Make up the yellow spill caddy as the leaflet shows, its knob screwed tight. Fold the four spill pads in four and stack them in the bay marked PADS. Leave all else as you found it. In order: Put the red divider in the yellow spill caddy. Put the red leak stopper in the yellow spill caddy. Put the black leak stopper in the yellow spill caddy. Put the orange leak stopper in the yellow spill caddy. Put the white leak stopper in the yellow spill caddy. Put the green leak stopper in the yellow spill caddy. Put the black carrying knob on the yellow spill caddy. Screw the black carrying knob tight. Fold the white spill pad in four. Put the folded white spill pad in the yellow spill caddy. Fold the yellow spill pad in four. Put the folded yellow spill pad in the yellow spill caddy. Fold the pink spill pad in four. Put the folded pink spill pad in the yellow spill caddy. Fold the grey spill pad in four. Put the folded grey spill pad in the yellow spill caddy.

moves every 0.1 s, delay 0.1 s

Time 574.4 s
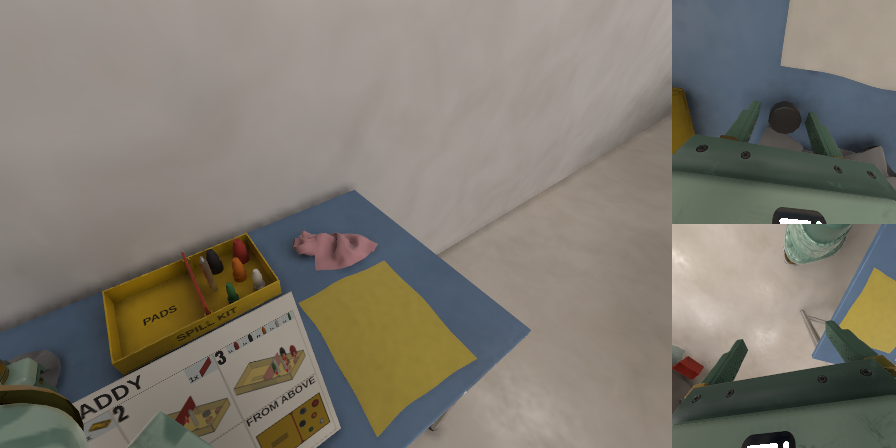C542 R596585260500600501411500545110e630542197 L355665304501600500415500447064e369542281 E526541

L500499500500500500460
L500500499500500500460
L500500500500500500490
L500500500500500500490
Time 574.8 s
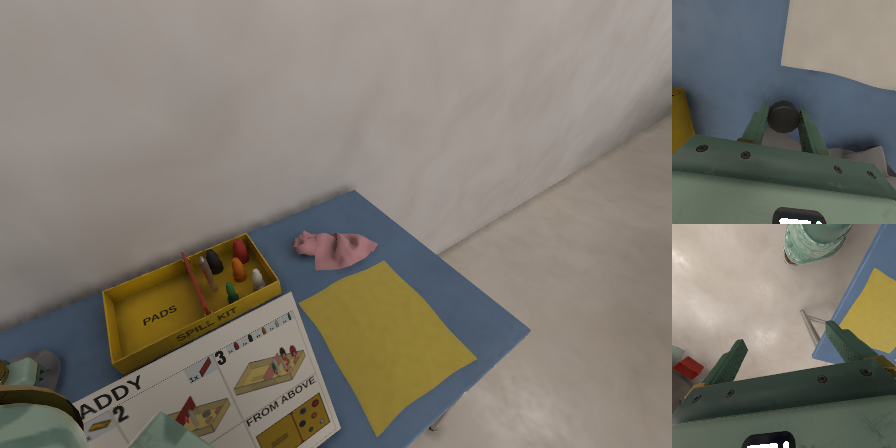C542 R596585260500600501411500545110e630542197 L355665304500600500415500447040e369542281 E526541

L500500500500500500490
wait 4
L500491500
L500482500
L499472500
L500465501
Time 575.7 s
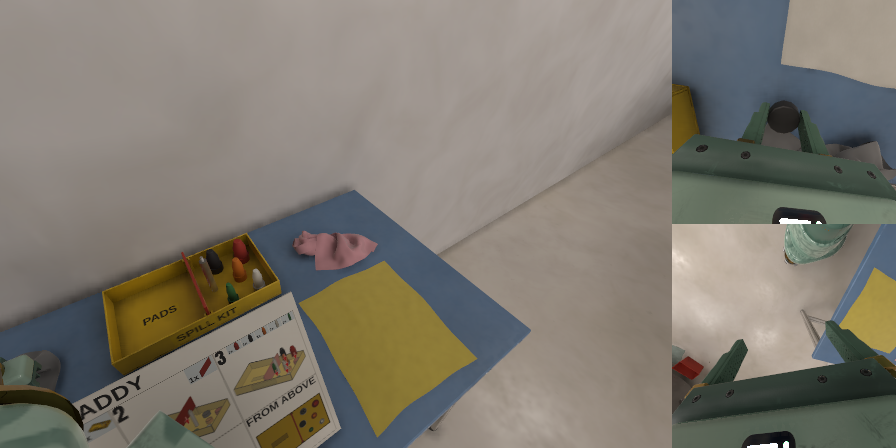C542 R596585260500600501411500545110e630542197 L355661304500600500415500447040e368539278 E526541

L501459501500500501500
L502457503
L506458509
L511460514
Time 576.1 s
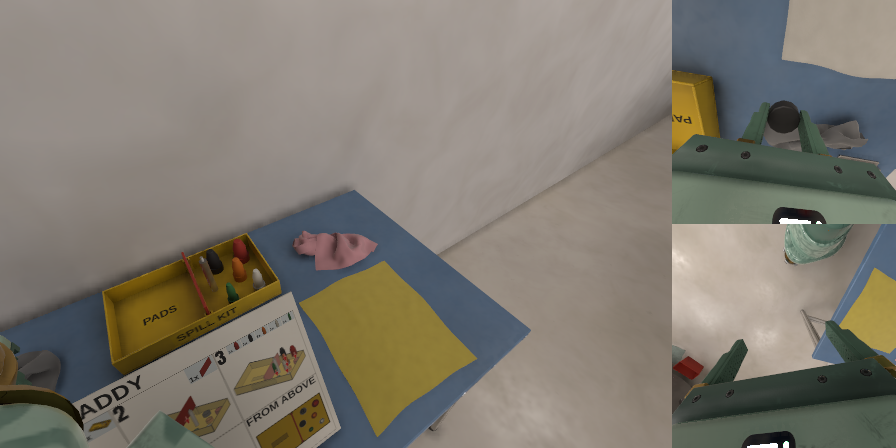C542 R596585260500600501411500545110e630542197 L355645304499600500415499447040e367526270 E526541

L514461518
L515463520
L519470523
L523479527
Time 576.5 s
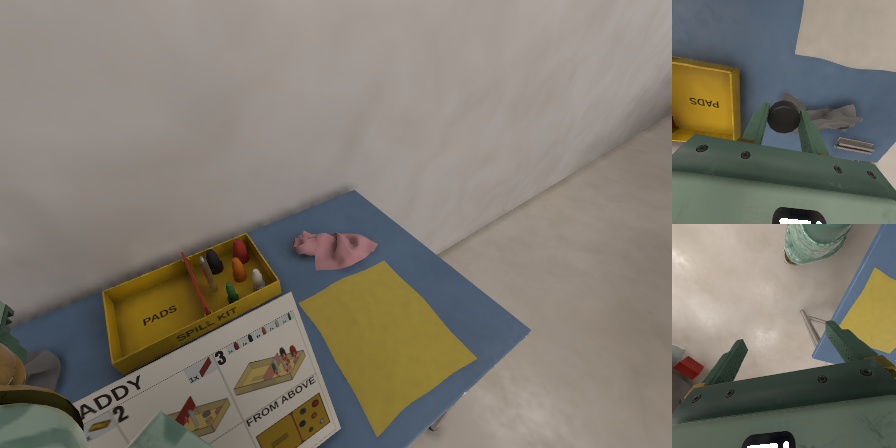C542 R596585260500600501411500545110e630542197 L361628311500600500415499447040e369516266 E526541

L527488531500499500500
L529494534
L530496535e500511521
L530496534e499514519
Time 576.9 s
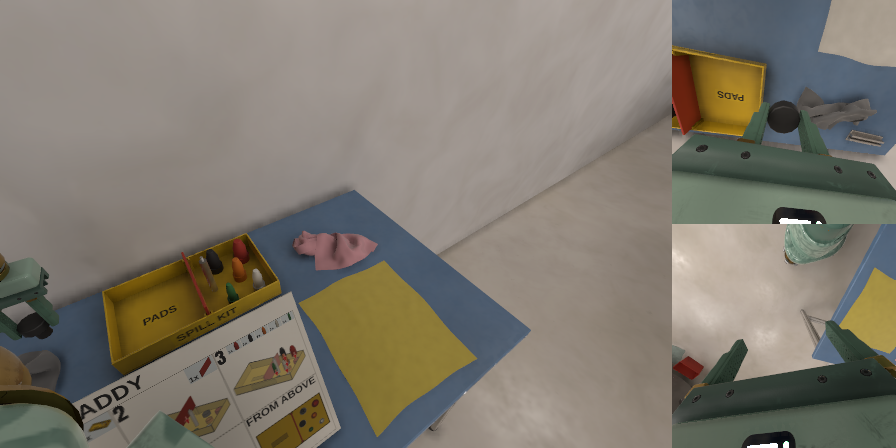C542 R596585260500600501411500545110e630542197 L372621324500600499415499447040e371515272 E526541

L530496534501499500500
L530496534
L530496534
L530496534501499500500
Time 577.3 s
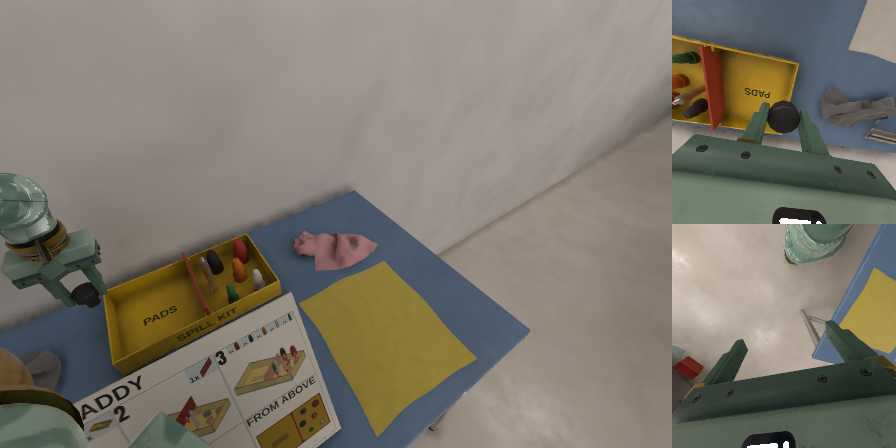C542 R596585260500600501411500545110e630542197 L385620339500600499416499446040e371522282 E526541

L530496534
L529496534
L529496534
L530496534501499500500
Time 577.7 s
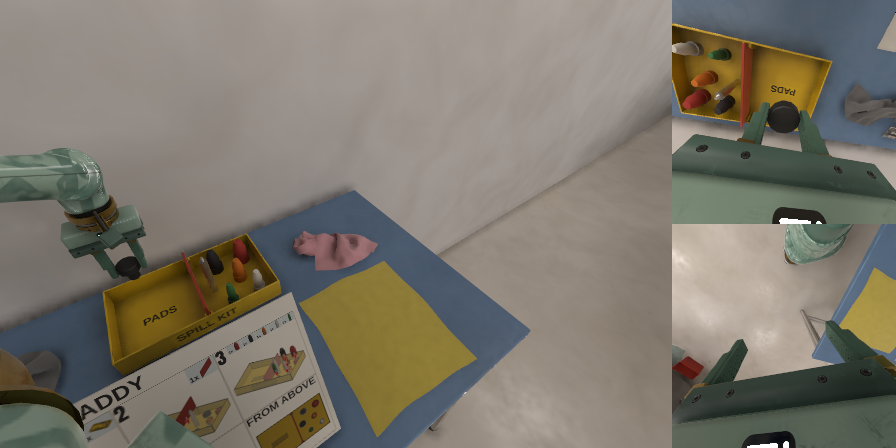C542 R596585260500600501411500545110e630542197 L397618352500600499416499446040e373533292 E526541

L530497534
L529497533501499500500
L525502529
L521507525
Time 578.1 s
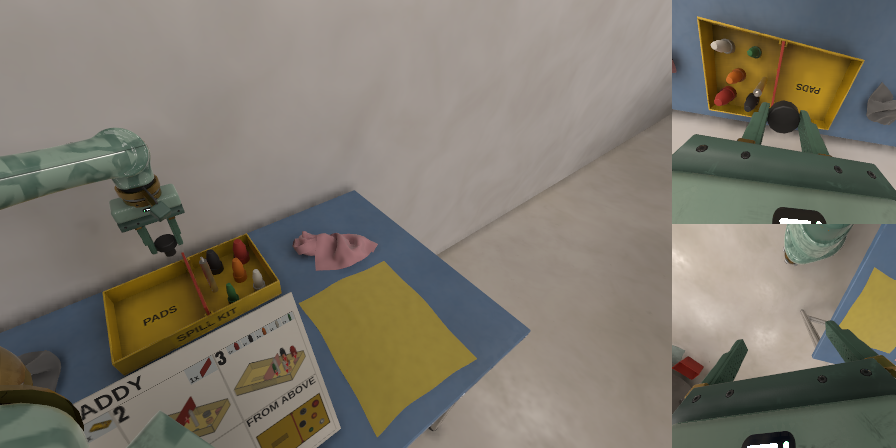C542 R596585260500600501411500545110e630542197 L412616368500600500417500445040e380549304 E526541

L515511519e518515518
L509512513
L503507506
L501502501500500500500
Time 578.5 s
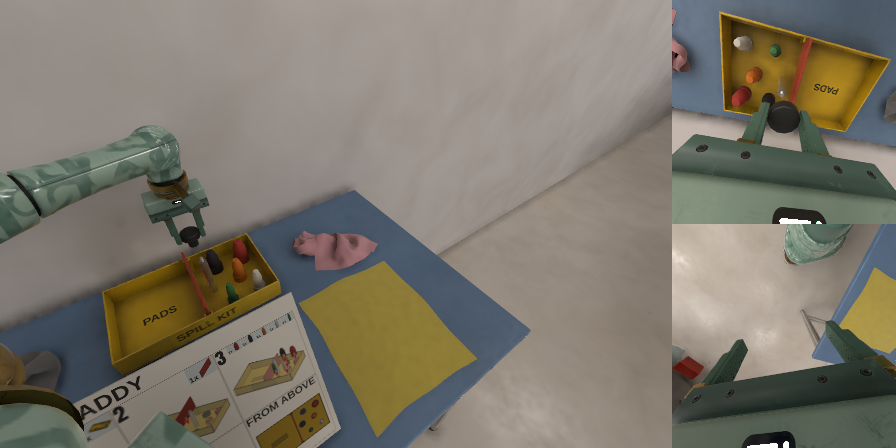C542 R596585260500600501411500545110e630542196 L419620377500600500417499445040e388557311 E526541

hold
hold
L500506500
L500512499
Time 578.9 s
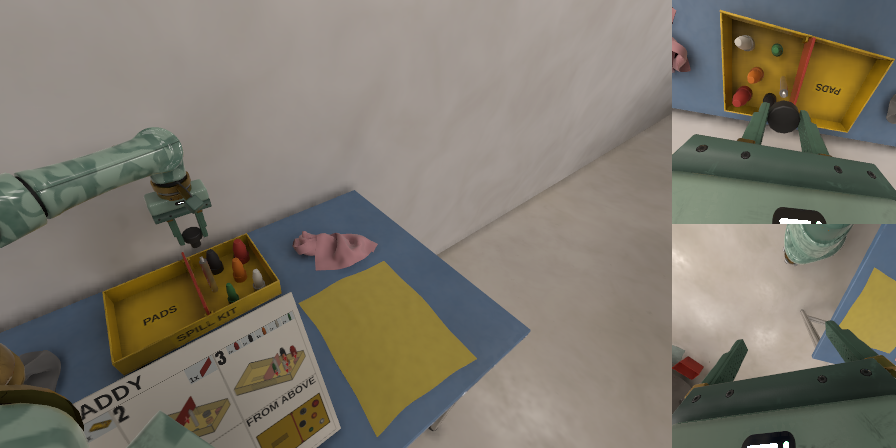C542 R596585260500600501411500545110e630542197 L419621377500600500417499445040e389557312 E526541

L499516499
L499518499
L500516499
L500511499
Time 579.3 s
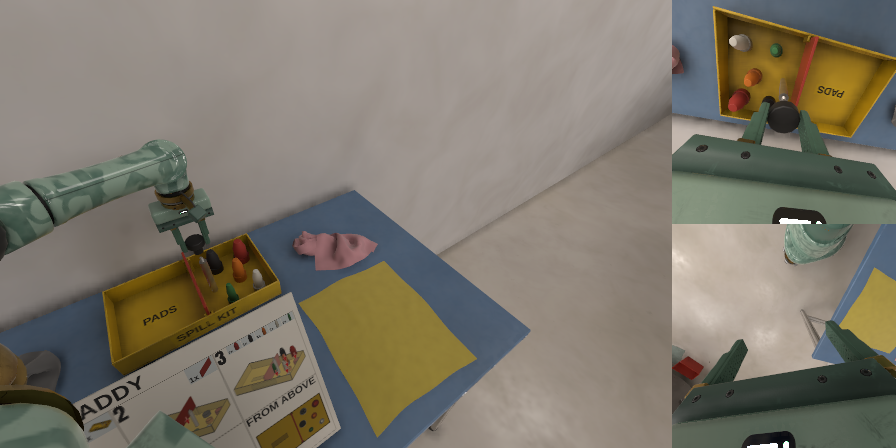C542 R596585260500600501411500545110e630542197 L419627377500600499417499445040e390560312 E526541

L500507499
L500504499
L500501500
hold
